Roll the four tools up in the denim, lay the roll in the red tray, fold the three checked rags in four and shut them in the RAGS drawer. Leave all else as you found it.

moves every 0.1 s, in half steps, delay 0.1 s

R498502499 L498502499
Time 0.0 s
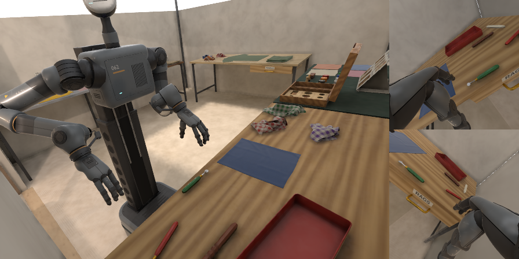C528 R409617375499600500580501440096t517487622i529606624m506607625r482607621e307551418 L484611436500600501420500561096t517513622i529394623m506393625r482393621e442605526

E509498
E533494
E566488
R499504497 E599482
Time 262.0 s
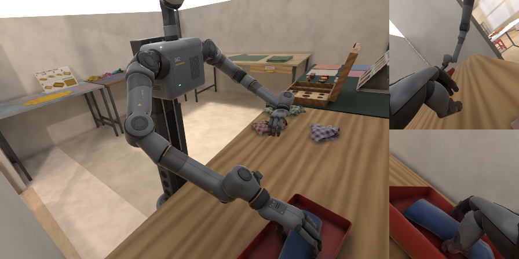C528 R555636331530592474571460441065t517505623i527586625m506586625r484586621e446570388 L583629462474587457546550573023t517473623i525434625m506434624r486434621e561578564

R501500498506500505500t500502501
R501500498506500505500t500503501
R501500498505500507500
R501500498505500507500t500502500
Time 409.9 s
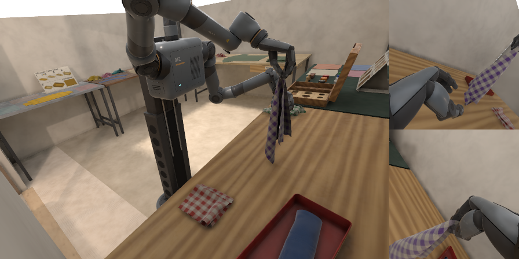C528 R573546424516596478593478470000t515541623i524551625m506550625r487548621e467479399 L594600478436537433428500569039t517481623i526425625m506425625r485425621e523603552

R488502505503468497500e461512478 L501506496499506502500
R489502507503468497500e461510481 L500506497500506500500
R488502508503466497500e463512482 L500508497500506500500
R486502507505466497500 L500508494499506502500
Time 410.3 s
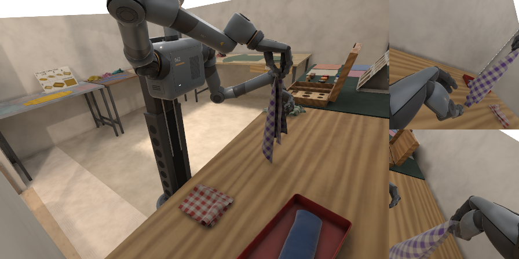C528 R571546426522596484597476493000t514541623i524551625m506550625r487548621e459481394 L594601477432536436431500572039t517481623i526425625m506425625r485425621e526602552

R488502505504468498500 L500506494499506502500
R489502504504468498500 L500506494500508500500
R489502507504468498500 L500508497500508500500
R489502507504468498500t506525489 L500508497499506502500
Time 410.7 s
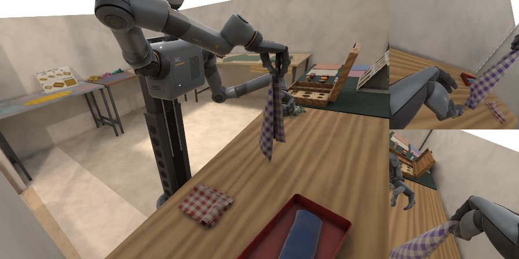C528 R569546427527596492596475513000t514541623i524551625m506550625r487548621e452484391 L594602476429535439434500575039t517481623i526425625m506425625r485425621e528602551

R489502507504468498500 L500506497499506502500
R489500504504468498500 L498506496499508502500
R492500504503470500500e496488507 L500506494499508502500
R492502506503470500500 L501508496500506500500
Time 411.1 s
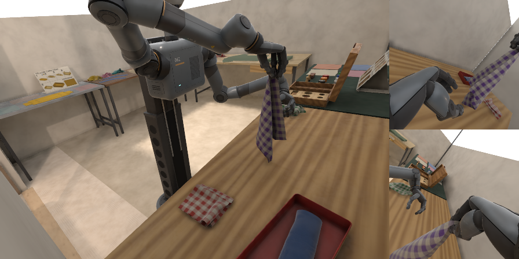C528 R566546428529596503588472537000t514541623i524550625m506550626r487548621e449482392 L593603475425534443439500579039t517481623i526425625m506425625r485425621e531601550

R489506507503468500500 L501508496500506500500
R488504505503466500500 L500508494499508502500
R489502504504466501500 L500506494499508502500
R489502507504466501500 L501506496500508500500
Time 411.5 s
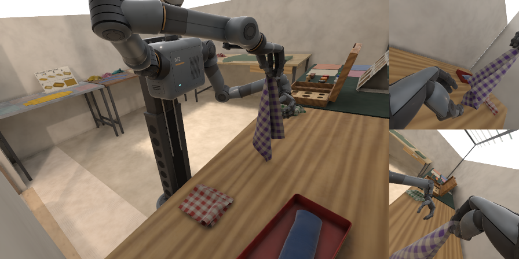C528 R564546430527595512577471556000t514541623i524550625m506551626r487548621e449490387 L593604474422533447443500582039t517481623i526425625m506425625r485425621e533601549

R491502508504466501500 L500506497500510500500
R491502508504468501500 L500508497499510502500
R490502505504468501500e521530491 L501508496499508502500
R490502505504466501500e525532492 L500508494499508502500
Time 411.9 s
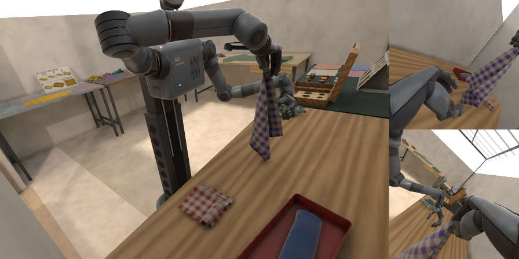C528 R562546432523595521562469572000t513541623i524550625m506551626r487548621e452501382 L593605473418532452449500586039t517481623i526425625m506425625r485425621e537599548

R491502508504466501500e529540490 L500506494500508500500
R492502506504466501500e532548490 L501506496500510500500
R492502506504468501500e532548493 L500506497499510502500
R493504505503474503500e528536498 L500508497499508502500
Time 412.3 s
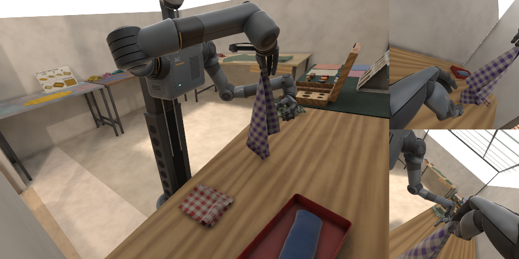C528 R560546434516594530542466585000t513541623i524549624m506551626r487548621e458509380 L593606473415531457455500589039t517481623i526425625m506425625r485425621e540598546

R495502503502480501500e521524500 L500506497
R496500502502488501500 L498502499500502500500
hold
hold
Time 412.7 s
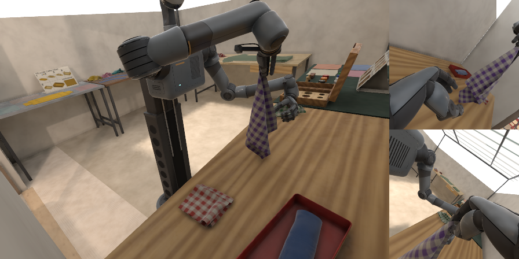C528 R558546434511594533531465589000t513541623i524549624m506551626r487548621e462515380 L593607472414530460458500591039t517481623i526425625m506425625r485425621e542597545

L500502500
hold
hold
hold
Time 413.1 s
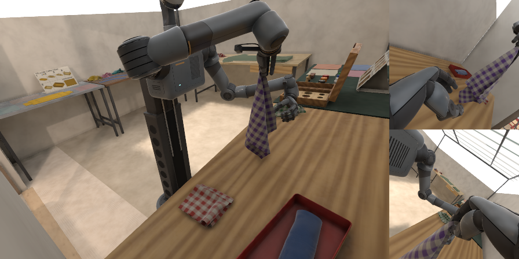C528 R558546434511594533531465589000t513541623i524549624m506551626r487548621e463515380 L593607472414530460458500591039t517481623i526425625m506425625r485425621e542597545

hold
hold
hold
hold
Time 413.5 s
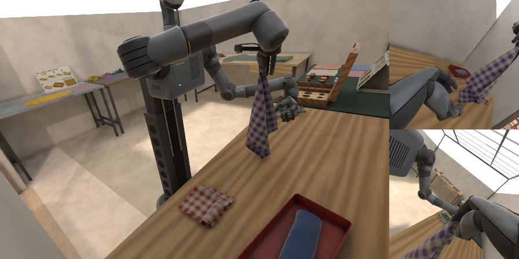C528 R558546434511594533531465589000t513541623i524549624m506551626r487548621e463515380 L593607472414531460458500591039t517481623i526425625m506425625r485425621e542597545

hold
hold
hold
hold
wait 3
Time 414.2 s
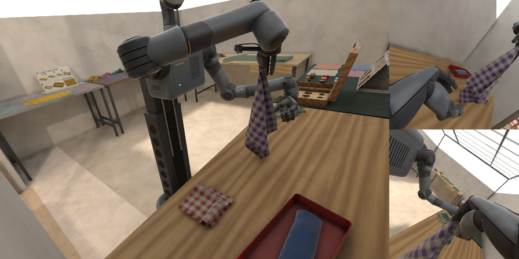C528 R558546434511594533531465589000t513541623i524549624m506551626r487548621e463515380 L593607472414531460458500591039t517481623i526425625m506425625r485425621e542597545

hold
hold
hold
hold
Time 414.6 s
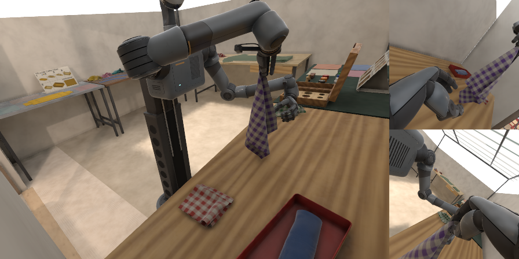C528 R558546434511594533531465589000t513541623i524549624m506551626r487548621e463515380 L593607472414531460458500591039t517481623i526425625m506425625r485425621e542597545

hold
hold
hold
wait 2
L486500488t500498500i500501500m500501500r500502499
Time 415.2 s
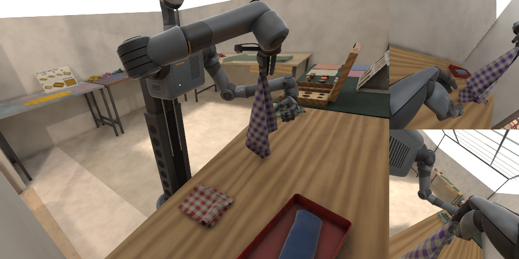C528 R558546434511594533531465589000t513541623i524549624m506551626r487548621e463515380 L593607472414531460458500591039t517481623i526425625m506425625r485425621e542597545

L472498477500500503500t500497500i500502500r500503499
L457498464498500506500t501489498i500506499m500503499
L448496456498498506500t500498500i500501500m500501500
L445496454498498506500t501491498i500505499m500503499
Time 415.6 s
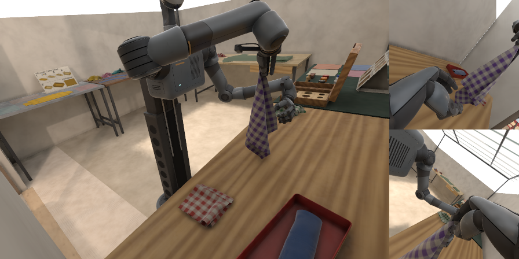C528 R558546434511594533531465589000t513541623i524549624m506551626r487548621e463515380 L587606466413528459458500591030t517475623i526429624m506427624r485428621e538599544

L447496458496498505500t499504501i500499500m500501500e467512501
L450500463496500505500e476508513
L455500467498500506500m500500501e478506510
L458500470e481504513
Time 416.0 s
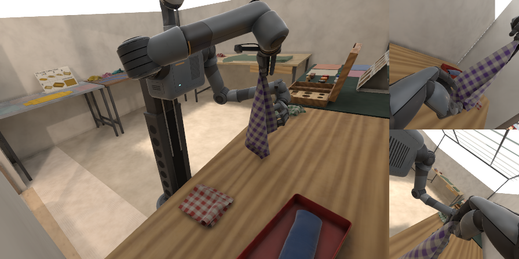C528 R558546434511594533531465589000t513541623i524549624m506551626r487548621e463515380 L575605457412524458457500590032t517477623i526429624m506428624r485428621e531602544

L459502474497498503500t500501500e487502518
L461504478497500503500e486502514
L464506480
L466508482499500502500
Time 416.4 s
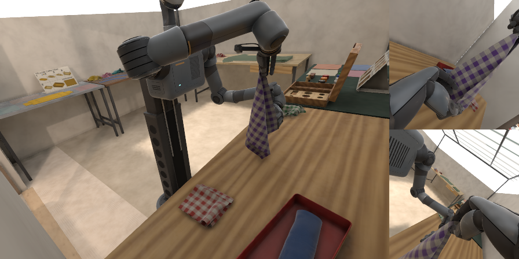C528 R558546434511594533531465589000t513541623i524549624m506551626r487548621e463515380 L567605452412521458457500590033t516478623i526428624m506428625r485428621e528603547

L467508483e487502510
L469510487499500504500e496498520
L474512491e494500516
L481512495e491502508
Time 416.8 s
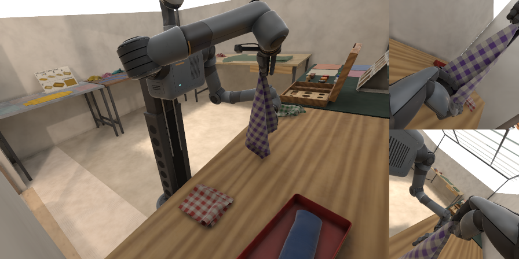C528 R558546434511594533531465589000t513541623i524549624m506551626r487548621e463515380 L560607448411519458457500590033t516478623i526428624m506428625r485428621e525603549

L485508496
R500502500
hold
hold
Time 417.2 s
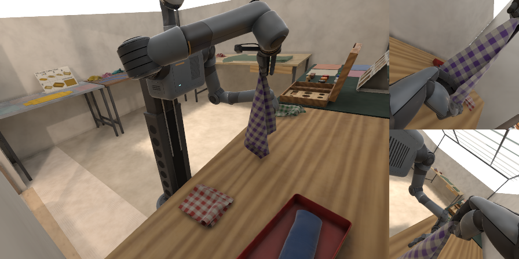C528 R558546434511594533531465589000t513541623i524549624m506551626r487548621e463515380 L557608447411519458457500590033t516478623i526428624m506428625r485428621e523603550

hold
hold
hold
hold
hold
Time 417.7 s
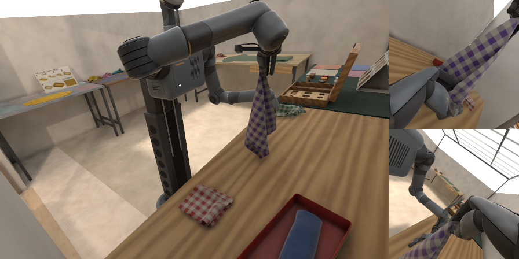C528 R558546434511594533531465589000t513541623i524549624m506551626r487548621e463515380 L557608448411519458457500590033t516478623i526428624m506428625r485428621e523603550

hold
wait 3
Lt500496500i500503500m500505500r500504500
Lt500495500i500504500
Lm500506499r500504500
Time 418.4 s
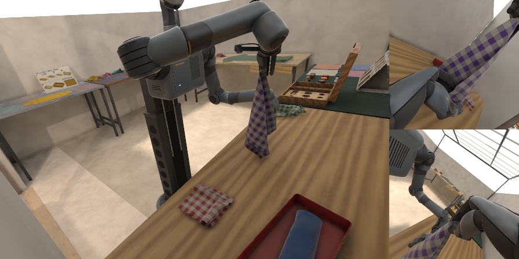C528 R558546434511594533531465589000t513541623i524549624m506551626r487548621e463515380 L557608447411519458457500590032t517477623i526429624m506429625r485429621e523603550

Lt500496500i500503500m500506500r500504500
Lt500496500i500503500m500505500r500504500
Li500503500m500505500r500504500
Lt500496500i500503500m500505500r500504500
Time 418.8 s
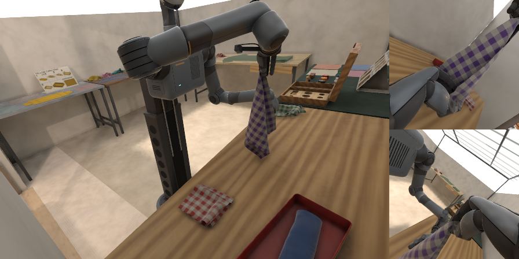C528 R558546434511594533531465589000t513541623i524549624m506551626r487548621e463515380 L557608448411519458457500590020t517472623i525433624m506437625r486434621e523603550

Lt500496500i500503500m500505500r500504500
Lt500496500i500503500m500505500r500504500
Lt500496500i500504500m500505500r500504500
Lt500496500m500505500r500504500
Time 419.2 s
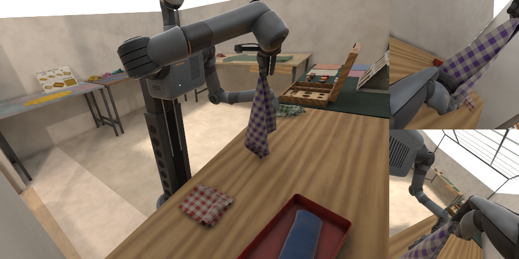C528 R558546434511594533531465589000t513541623i524549624m506551626r487548621e463515380 L557608448411519458457500590011t517467624i525437624m506443625r486439621e523603550

Lt500496500i500504500m500505500r500504500
Lt500496500i500504500m500506500r500504500
Lt500496500i500504500m500505500r500504500
Lt500495500i500504500r500504500
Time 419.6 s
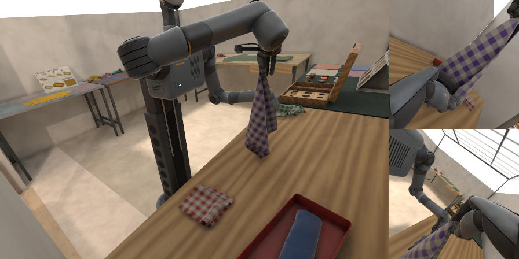C528 R558546434511594533531465589000t513541623i524549624m506551626r487548621e463515380 L557608448411519458457500590001t517463624i525442624m506449625r487444621e523603550

Lt500494500i500504500m500503499r500504500
Lt500493499i500504500r500504500
Lt500494499i500505500r500504500
Lt500497499i499506500r500503500
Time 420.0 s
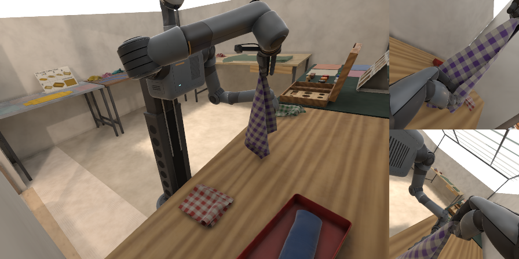C528 R558546434511594533531465589000t513541623i524549624m506551626r487548621e463515380 L557608447411519458457500590000t517461625i524445625m506450626r487449621e523603550

Li499507499r500502500
Lt501487496i499506497m500505497
Lt503476492i499511495m500508496
Lt504468486i499515492m500510494
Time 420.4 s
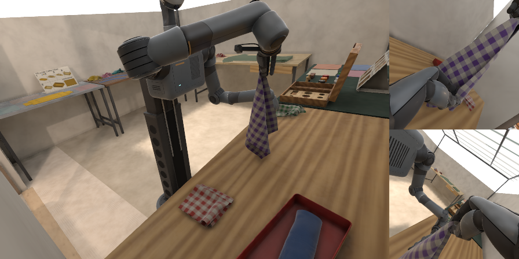C528 R558546434511594533531465589000t513541623i524549624m506551626r487548621e463515380 L557608447411519458457500590000t516462625i524448625m506450626r487452621e523603550

hold
hold
Li499516493
hold
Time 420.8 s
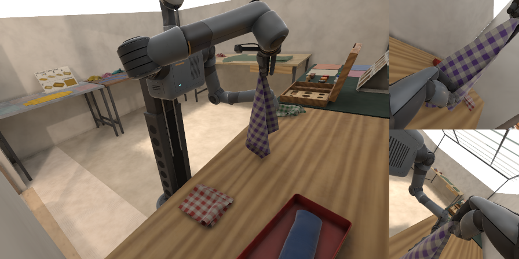C528 R558546434511594533531465589000t513541623i524549624m506551626r487548621e463515380 L557608447411519458457500590000t516457624i524447625m506451625r487452621e523603550

hold
hold
R497502497498506499500 L503498505501498496500
R495502493497514500500 L509494511504498493500
R491502489496524502500 L516488516506498487500
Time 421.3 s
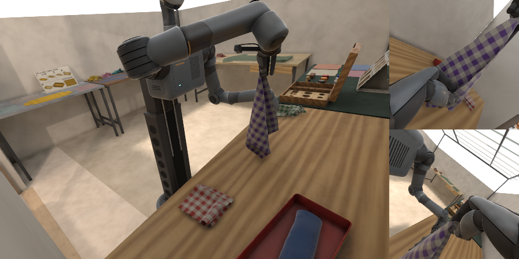C528 R558546434512594532533466588000t513541623i524549624m506551626r487548621e462515380 L558608448412520457456500590000t516457624i524447625m506451625r487452621e523603551

R489502488496530502500 L519484518509496484500
R489504488496534502500 L522480521510496482500
R490504487496534502500 L520480522510496482500
R490506487495534503500 L520480520508496481500
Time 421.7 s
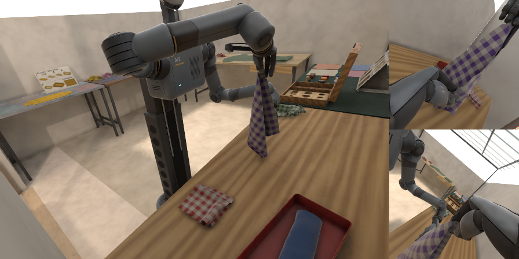C528 R557547431517595526551469580000t513541623i524549624m506551626r487548621e453511379 L562605452416532457454500589000t516457624i524447625m506451625r487452621e526602554

R492506488496534505500e459466508 L520480520508496481500
R492506488496534505500 L520478520510496482500
R492504488496534505500 L519476518511494481500
R492506491496534505500 L520476517511494481500
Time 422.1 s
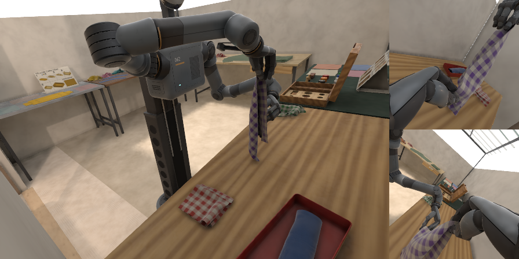C528 R555548428519596518571473565000t514541623i524549625m506551626r487548621e444505380 L566600456423547457452500587000t516456624i524447625m506452625r487452621e529600558

R492506491496534505500 L520476517512494479500
R493508489497534503500 L520474517512494479500
R493508489499534504500 L518474515512494479500
R494510492500534506500 L518472515512494479500
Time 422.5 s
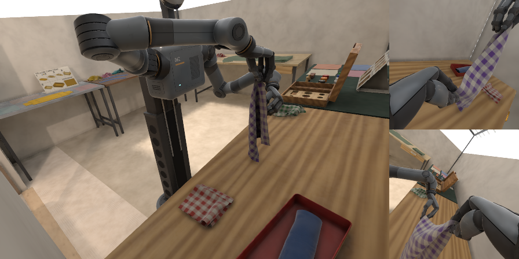C528 R553549425520597511586477546000t514541623i524550625m506550626r487548621e438501382 L571595460433562459447500585000t516456624i524447625m506452624r487452621e533597562

R495512490500534506500 L517472514514494478500
R495514490500534506500 L517472514515494479500
R495514490500534506500e497494503 L517470514515494479500
R495514493502534507500 L517468514517494477500
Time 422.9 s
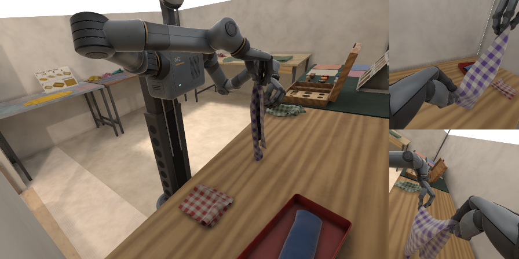C528 R552551423518598506595481523000t514541623i524550625m506550626r487548621e436500383 L575589463446576463444500583000t517456623i524446625m506452624r487452621e538594565

R497514495502534507500 L517468511517492477500
R500514494502534507500 L517468511515492479500
R500516494502534507500 L517466511515492479500
R498518496502534507500 L516464509518492479500m500508496
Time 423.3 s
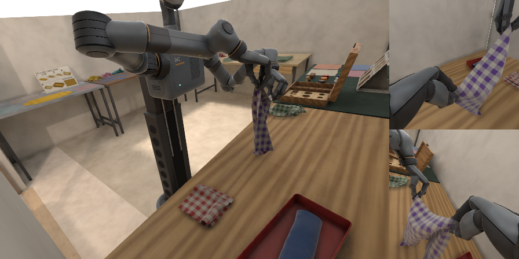C528 R551553422514599503599486498000t515541623i524550625m506550626r487548621e438499383 L580582466462587470439500579000t517456623i524446625m506452624r487452621e546590566

R500520497504532508500 L516462509518490479500
R500522497505532507500 L516460509518490479500
R500522497504534508500 L516458506520490480500
R500524497505534510500 L515458504520490480500
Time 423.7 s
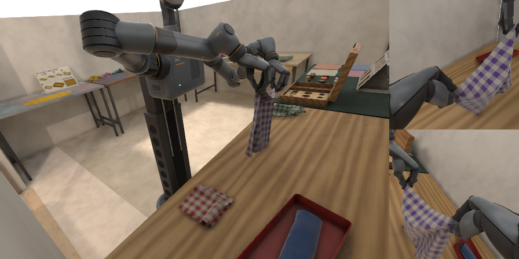C528 R551557421509600503596492473000t515541623i524550625m506550625r487548621e443500382 L584573469478596480434500575000t517456623i524446625m506452624r487452621e555583565

R501524498506530508500e533494504 L515458504518490481500
R500520500505524507500 L513466503516492484500
R500514500503518505500 L509474502512494489500
R500508500503510503500 L503488503t503475488
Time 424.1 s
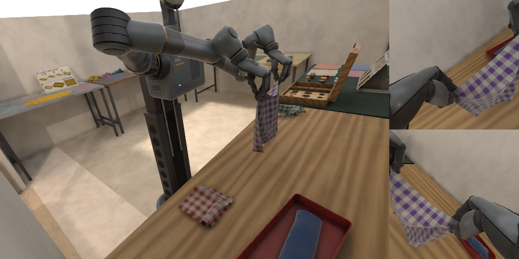C528 R551561421505600505589498454000t515541623i524550625m506550626r487548621e449499383 L587565470491599491429500570000t517455623i524446625m506453624r487452621e566574561

R500504500500504500500 L502496501
L500502500500500500500
hold
hold
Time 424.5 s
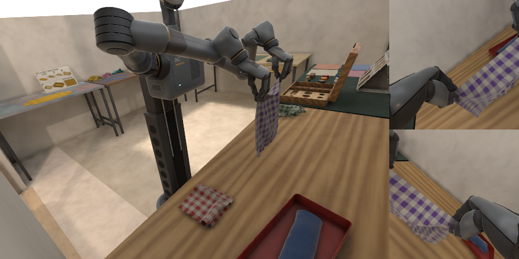C528 R551563420504600506585500448000t516541623i524551625m506550626r487548621e450499383 L588562470495600495427500569000t517455623i524446625m506453624r487452621e568572560

hold
hold
hold
hold
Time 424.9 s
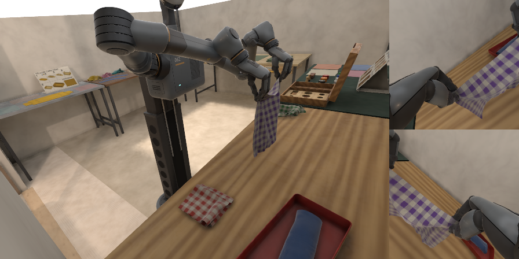C528 R551563421504600506586500448000t516541623i524551625m506550626r487548621e450499383 L588563470495600495427500569000t517455623i524446625m506453624r487452621e568572560

hold
hold
hold
hold
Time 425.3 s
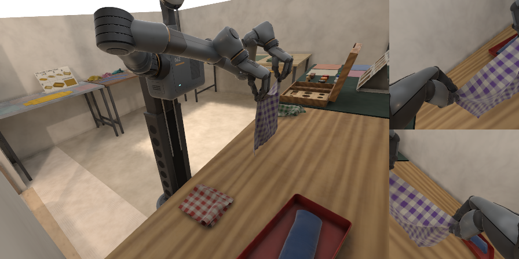C528 R551563421504600506586500448000t516541623i524551625m506550626r487548621e450499383 L588563470495600495427500569000t517455623i524446625m506453624r487452621e568572560

hold
hold
hold
hold
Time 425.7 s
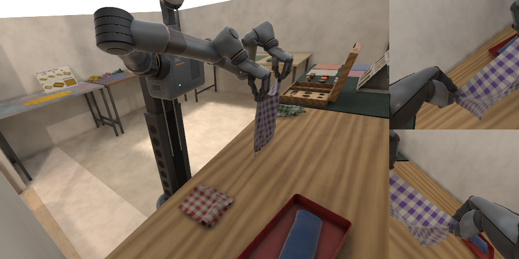C528 R551562421504600506586500448000t516541623i524551625m506550626r487548621e450499383 L588563470495600495427500569000t517455623i524446625m506453624r487452621e568572560

hold
hold
hold
hold
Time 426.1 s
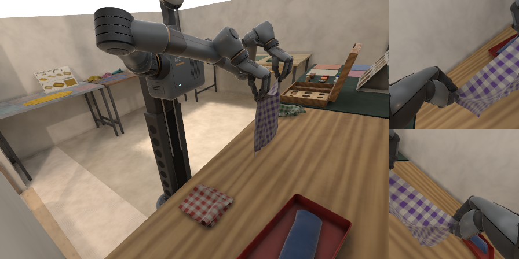C528 R551563421504600506586500448000t516541623i524551625m506550626r487548621e450499383 L588563470495600495427500569000t517455623i524446625m506453624r487452621e568572560

hold
hold
hold
hold
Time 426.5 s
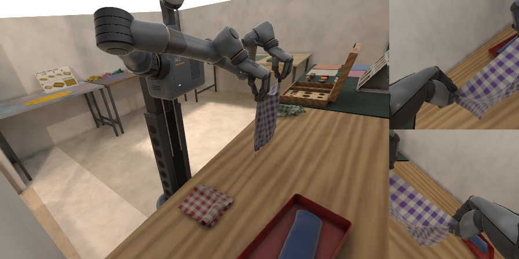C528 R551563421504600506586500448000t516541623i524551625m506550626r487548621e450499383 L588563470495600495427500569000t517455623i524446625m506453624r487452621e568572560

hold
hold
hold
hold
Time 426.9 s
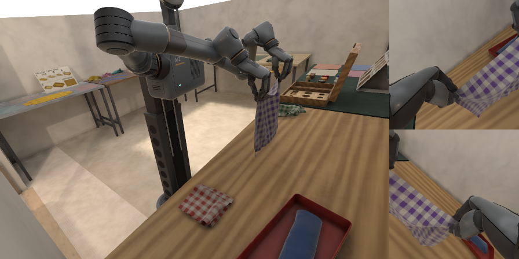C528 R551563421504600506586500448000t516541623i524551625m506550626r487548621e450499383 L588563470495600495427500569000t517455623i524446625m506453624r487452621e568572560

hold
hold
hold
hold
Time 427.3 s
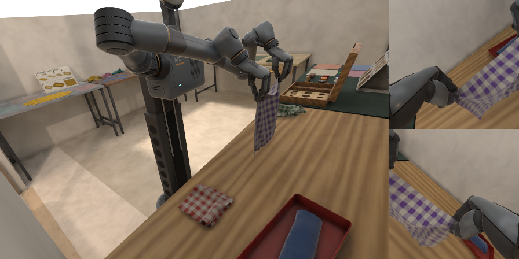C528 R551563421504600506586500448000t516541623i524551625m506550626r487548621e450499383 L588563470495600495427500569000t517455623i524446625m506453624r487452621e568572560

hold
hold
hold
hold
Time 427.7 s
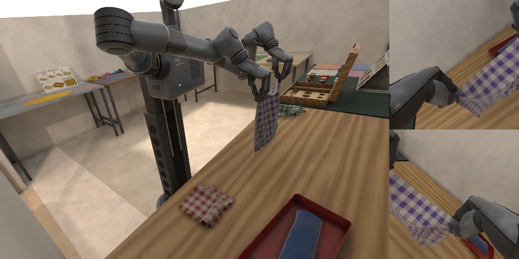C528 R551563421504600506586500448000t516541623i524551625m506550626r487548621e450499383 L588563470495600495427500569000t517455623i524446625m506453624r487452621e568572560

hold
hold
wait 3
R493504502502500501500 L496502505502498501500
R486506504502502504500 L491502511505498504500
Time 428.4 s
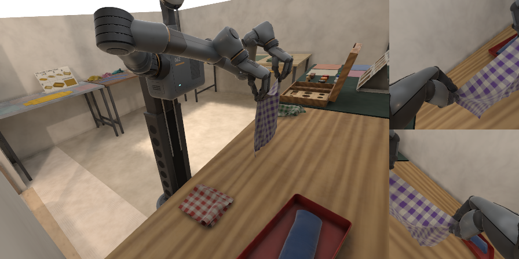C528 R551563421504600506586500448000t516541623i524551625m506550626r487548621e450499383 L588563470495600495427500569000t517455623i524446625m506453624r487452621e568572560

R481508507502502507500 L489504517507498504500
R478510510504504508500 L486504520509498505500e505488510
R479512509502504507500 L486506520508498506500e506482515
R482514506500502506500 L490506515506498505500e504482517
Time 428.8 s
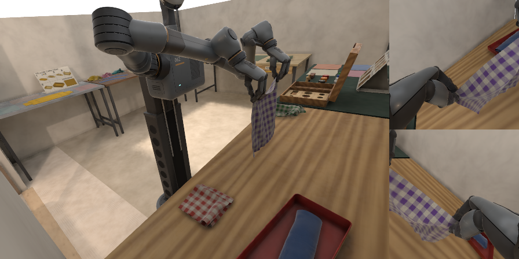C528 R547564422500600508585504447000t516541623i524551625m506550626r487548621e449499383 L586563473492600500426494567000t517455623i524446625m506453624r487452621e568571561

R487516502502502504500 L492508509505498504500e503482515
R493518502 L496510505503498503500e503482518
R497520500500502500500 L499514502e500486518
R500524500498502499500 L500518500500498500500e497490519
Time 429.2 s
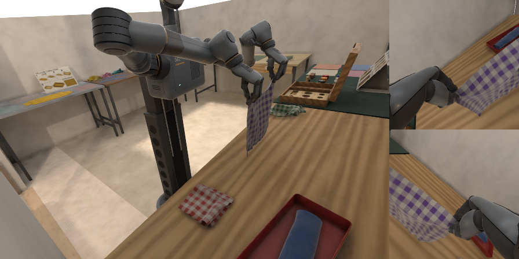C528 R544567423497600509584507446000t516542623i524551625m506550626r487548621e449499383 L584564476489599503425490566000t517455623i524446625m506453624r487452621e569567565

R503526500498502499500 L501524498498498499500e493498518
R503526500498502499500 L503526497497498497500
R503526497498502496500 L504526498497498497500
R504526495 L505524497498498496500
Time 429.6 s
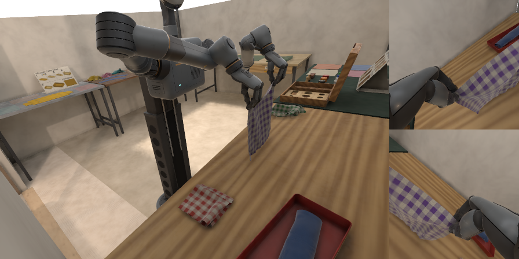C528 R544571423498600508583506445000t516541623i524551625m506550626r487548621e451501382 L584568476489599502425490565000t517455623i524446625m506453624r487452621e567566569

R509522492498502496500 L509522492498498496500
R515518489497502495500 L515520489495498496500
R523516482497502495500 L523518482495498496500
R528516479497502495500e516506500 L528516479497498495500e499516483
